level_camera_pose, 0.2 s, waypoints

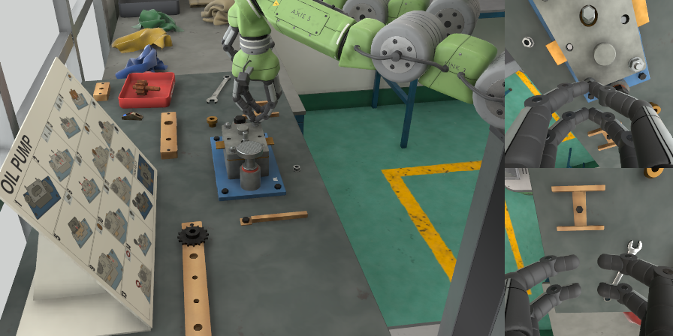R -18 495 1273, 0 100 0, -99 0 -13, 18, tips 18 -17 131, 18 17 130, -18 17 130, -18 -17 130. L 5 513 1019, 3 99 10, -95 0 32, 0, tips 18 6 146, 18 -8 146, -18 -5 145, -18 5 146. Base. Camera 606, -1 54 84, 100 2 0
R495624568500600500401500487018t500500500i500500500m500500500r500500500 L501628505503599510405500532000t500500500i500500500m500500500r500500500 B500500500

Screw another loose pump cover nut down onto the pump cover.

Ri500499500 L502629505506599508420500559000t500490494i500516492m500515492r500485492
